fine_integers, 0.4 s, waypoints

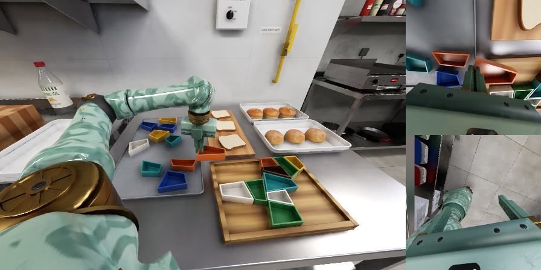R 348 -329 1088, 0 0 -100, -1 -100 0, 110. L 408 387 969, -1 0 -100, 64 -77 0, 3. Base. Head 50 34. Camera 160 68 1304, 53 64 -56, 77 -64 0
34780,-32871,108765,31396,-102,22,11000,40807,38658,96863,-29509,-10733,160,325,0,0,0,8777,5921

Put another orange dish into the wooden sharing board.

34818,-32873,108749,31404,-102,20,11000,43655,26782,96938,-24330,-19965,155,19,19,15,-1,8771,5926
